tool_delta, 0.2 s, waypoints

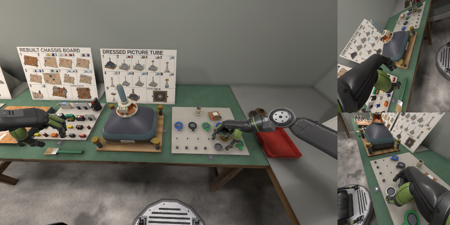R 222 481 275, -37 87 -33, -68 -1 73, 32, tips 15 14 124, 15 79 126, 6 43 74, -10 40 66, -21 39 60. L -380 355 216, -1 100 1, -73 0 -68, 41, tips 15 -19 124, 24 -75 125, 7 -75 125, -10 -40 66, -22 -40 59. Base. Head 2 47. Camera 524, 0 73 68, 100 0 0

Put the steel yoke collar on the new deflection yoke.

R499500502500500500501t500500500i500500500m500500500r500500499l500500500 L500500500t500500500i500500500m500500500r500500500l500500500 B500500500
